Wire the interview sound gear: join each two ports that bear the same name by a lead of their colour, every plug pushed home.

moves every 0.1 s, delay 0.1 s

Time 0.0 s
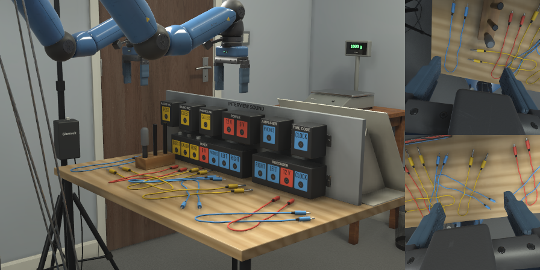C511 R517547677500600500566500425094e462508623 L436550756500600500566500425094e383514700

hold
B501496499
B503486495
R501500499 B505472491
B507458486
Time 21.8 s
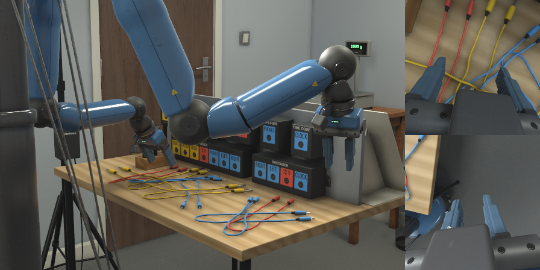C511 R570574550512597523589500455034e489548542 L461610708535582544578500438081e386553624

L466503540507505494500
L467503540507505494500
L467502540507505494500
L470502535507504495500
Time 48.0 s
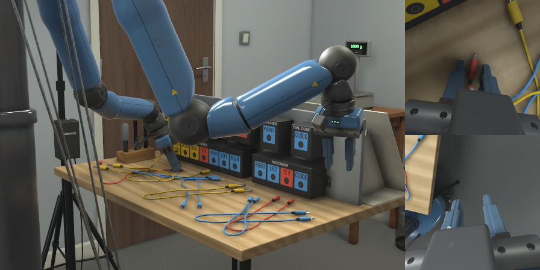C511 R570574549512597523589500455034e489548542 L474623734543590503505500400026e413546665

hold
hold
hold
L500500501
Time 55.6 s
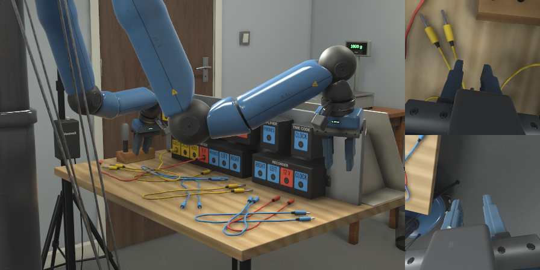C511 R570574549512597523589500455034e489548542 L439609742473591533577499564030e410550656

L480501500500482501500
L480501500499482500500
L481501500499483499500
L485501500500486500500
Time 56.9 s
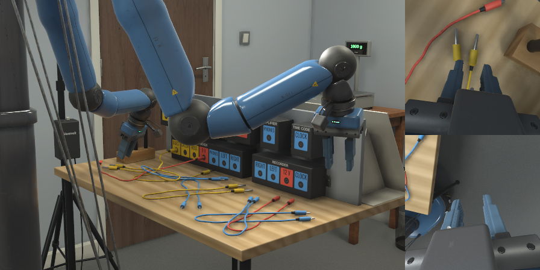C511 R570574549512597523589500455034e489548542 L424614743462591519546500589024e410548662

L494519505
L498514501
L500507499
hold
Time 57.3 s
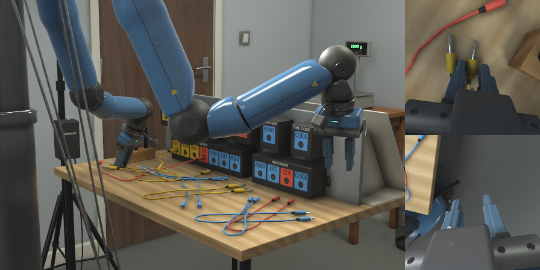C511 R570574550512597523589500455034e489548542 L421623745463591519546500589023e410547664

hold
L500501500500501500477
hold
L500501500500500500500
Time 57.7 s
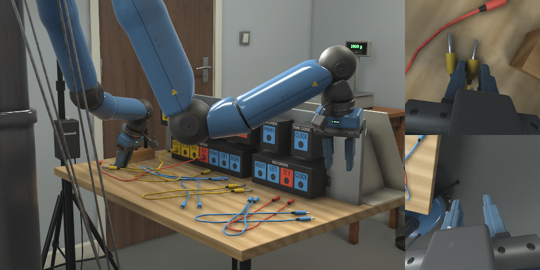C511 R570574549512597523589500455034e489548542 L421623745463591520547500588023e410547664

hold
hold
hold
hold
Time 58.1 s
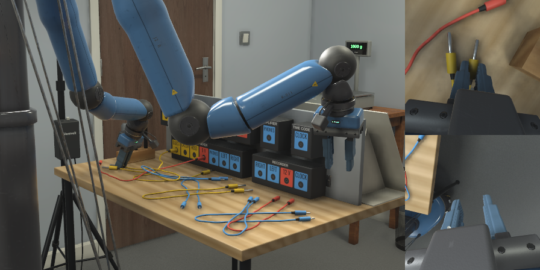C511 R570574549512597523589500455034e489548542 L421623745463591520547500588013e410547664

hold
L499487500
L500474500500501500500
L504468501500506500500
L508469502500511500500
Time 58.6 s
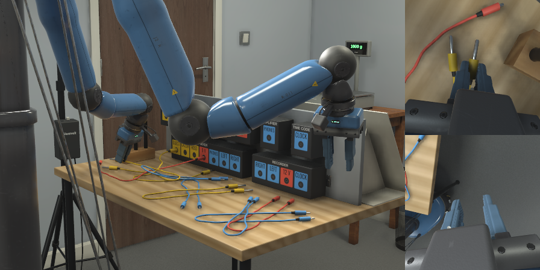C511 R570574550512597523589500455034e489548542 L422616745463591521549500587013e409548663

L511478503500515500500
L512488503500517501500
L512492503500518501500
L512494503500518500500
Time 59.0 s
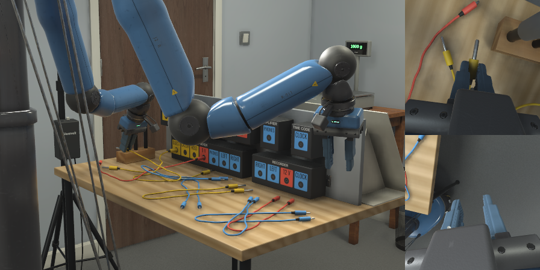C511 R570574549512597523589500455034e489548542 L426607746469590529568500574013e408549659

L512496502500518499500
L512496502500518500500
L511497502500518500500
L511498501500518500500
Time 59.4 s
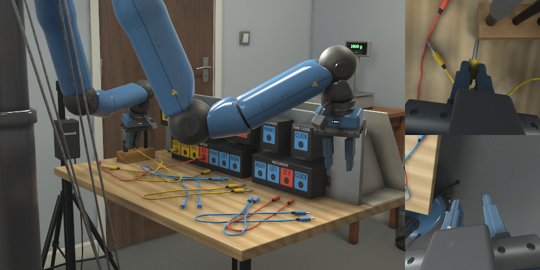C511 R570574549512597523589500455034e489548542 L432605747478591536585500552013e407550656

L511499500500518500500
L511499501500518500500
L511500500500518499500
L511499500500518499500
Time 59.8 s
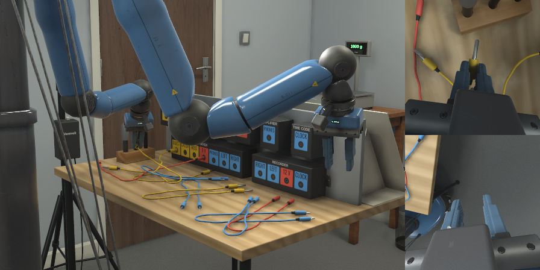C511 R570574549512597523589500455034e489548542 L437605748488591541596500527013e406551654

L511500500500518500500
L511500500500518500500
L511500500500518500500
L511499499500518500500
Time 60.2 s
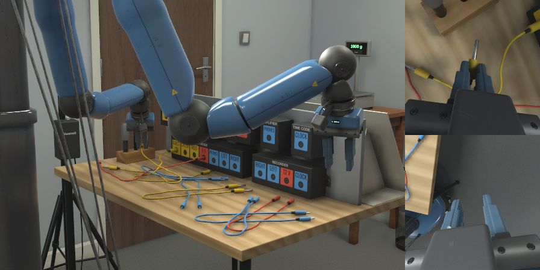C511 R570574549512597523589500455034e489548542 L442605748500591542600500499013e405551652

L511499499500518500500
L510500499500518500500
L510500499500518500500
L511500499500519500500
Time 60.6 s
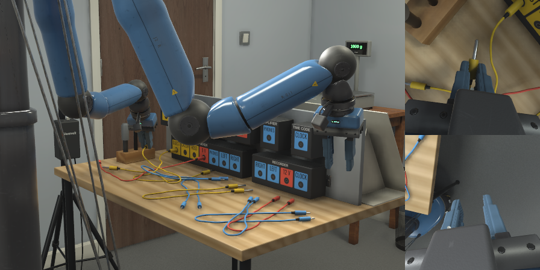C511 R570574549512597523589500455034e489548542 L446605747512591541596500472013e404552652

L511500499500519500500
L511500499500518499500
L511500499500518499500
L512501500500518500500
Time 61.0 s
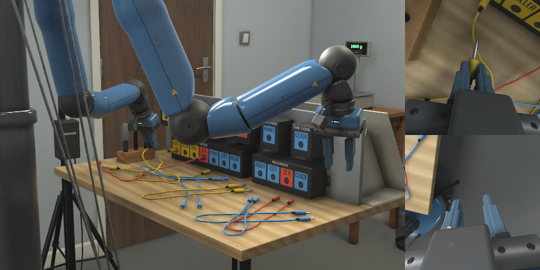C511 R570574549512597523589500455034e489548542 L451605747523590536584500446013e404551653

L514504501500518500500
L516507503500517500500
L522514510500513500500
L527520516500509500500
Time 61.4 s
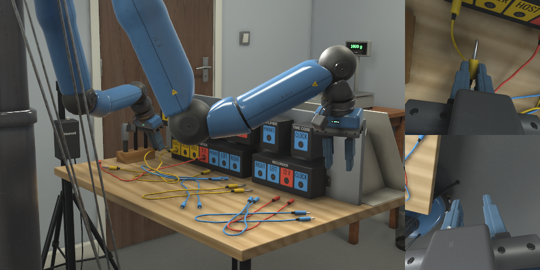C511 R570574549512597523589500455034e489548542 L458608748531591529567500426013e406550657

L524517517
L518510514500501500500
L510504507
L502500502
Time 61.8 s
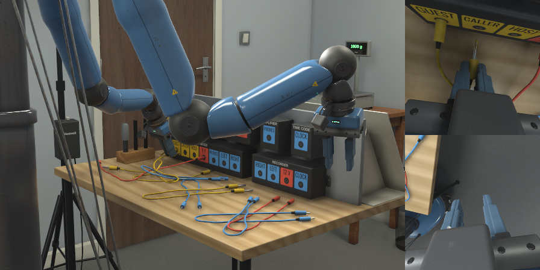C511 R570574550512597523589500455034e489548542 L468614755533591526563500422013e413545668

L499499500
hold
hold
L504499504
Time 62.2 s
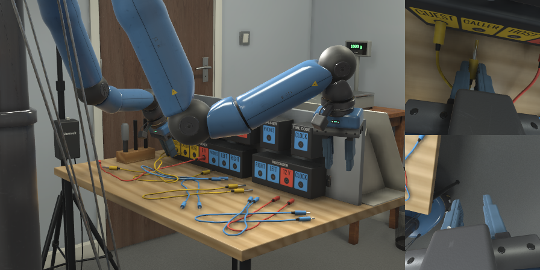C511 R570574549512597523589500455034e489548542 L468614755533591527563500422013e413544669

L508499507
L509499508
L508500507501500499500
L510500508
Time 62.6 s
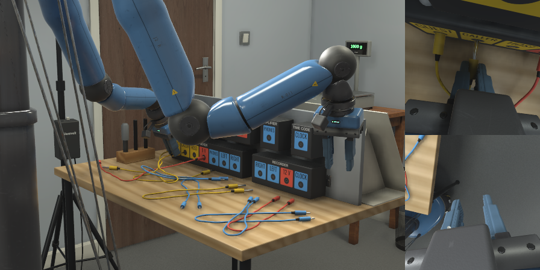C511 R570574549512597523589500455034e489548542 L471614757533591527563500422013e415542672

L512499510
L511499509
L509499508
L510498509
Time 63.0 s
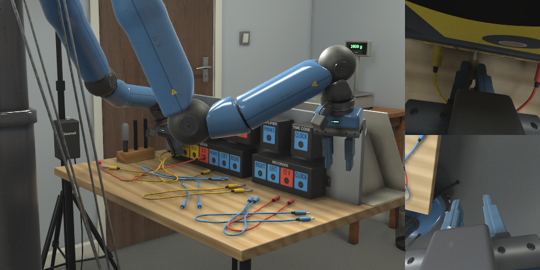C511 R570574549512597523589500455034e489548542 L474614760533591526563500422013e419539677

L511498511502500498500
L513498512
L513497512503500497500
L511497510
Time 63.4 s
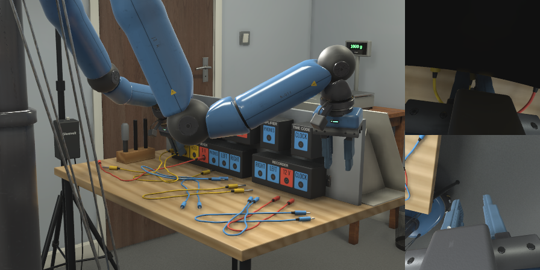C511 R569574549512597523589500455034e489548542 L476614761532591526563500422014e421536680

L509497508503500496500
L504498504503500497500
L499499500502500498500
L499499499501500499500
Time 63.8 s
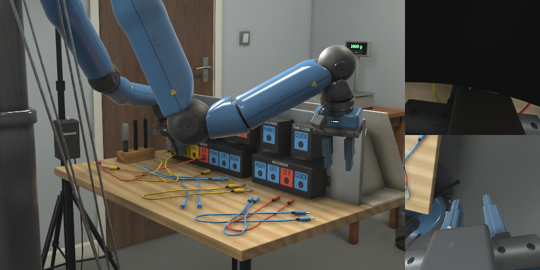C511 R570574549512597523589500455034e489548542 L476614762533591526563500422013e421536680

L500499499501500499500
hold
hold
L500499500501500499513
